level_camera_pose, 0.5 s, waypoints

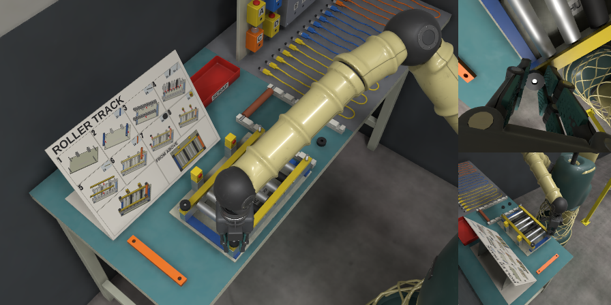R 11 1073 506, 0 100 -1, 100 0 3, 23. Base. Camera 1151, 0 82 58, 100 0 0
R503768376500600499600500503023 B500500500

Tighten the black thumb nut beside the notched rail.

R503768376499600500579501439014
